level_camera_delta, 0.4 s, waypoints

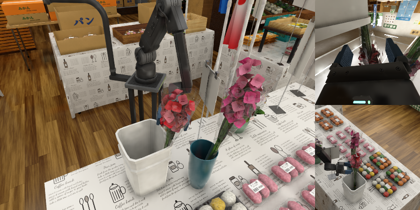R 54 447 507, -13 12 -98, 98 17 -11, 86. Camera 736, 0 59 81, 100 0 0

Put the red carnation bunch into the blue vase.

R497504471500500500496
